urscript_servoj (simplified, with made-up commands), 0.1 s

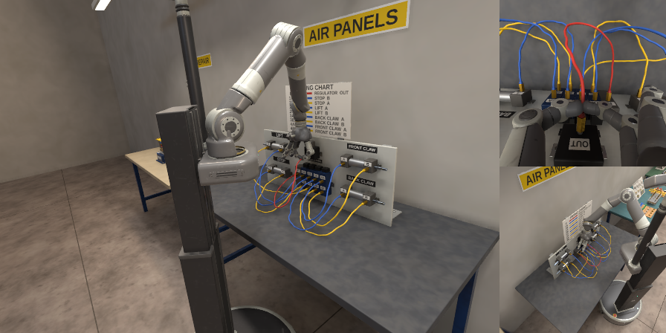R joints -24 41 34 108 -47 48 -63, 391 407 269, 0 0 -100, -61 79 0, 0, tips 0 -11 158, 30 109 170, 0 8 161, -30 107 171. Torso joints 984. Base. Camera 176 -952 701, -4 95 -31, 100 1 -10
servoj([-0.4173, 0.7229, 0.5924, 1.8770, -0.8128, 0.8435, -1.0975])
rq_move(255)
set_thumb([0.000, -0.011, 0.158])
set_index([0.030, 0.109, 0.170])
set_middle([0.000, 0.008, 0.161])
set_ring([-0.030, 0.107, 0.171])
set_torso([0.984])
set_base([0.000, 0.000, 0.0000])

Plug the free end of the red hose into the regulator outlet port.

servoj([-0.4216, 0.7348, 0.5902, 1.8509, -0.8152, 0.8580, -1.1098])
set_thumb([0.000, 0.006, 0.146])
set_index([0.030, 0.108, 0.170])
set_middle([0.000, -0.019, 0.139])
set_ring([-0.030, 0.108, 0.170])
